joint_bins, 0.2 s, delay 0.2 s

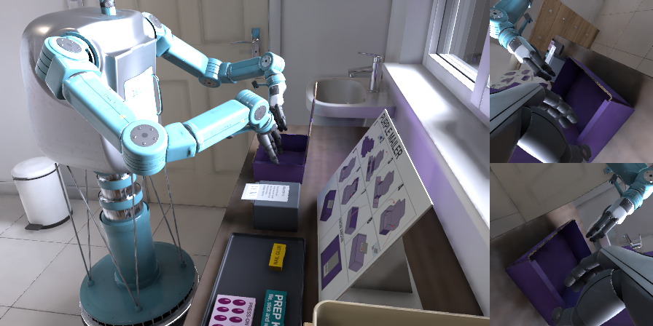R joints 64 29 -62 90 72 -57 -48, 555 -55 96, 34 3 -94, 0 100 3, 36, tips 15 23 124, 21 73 125, 4 75 125. L joints 47 36 -32 91 76 -73 -70, 553 188 95, 33 -4 -94, 2 100 -3, 37, tips 16 -23 124, 21 -74 125, 4 -76 125. Torso joints 265. Base. Camera 657 -1038 586, -17 87 -46, 98 18 -4

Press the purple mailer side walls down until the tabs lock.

130 127 129 123 136 121 129 75 127 120 131 128 132 130 128 127 129 134 125 126 118 132 120 130 75 129 127 128 128 129 128 128 130 128 128 128 128 128
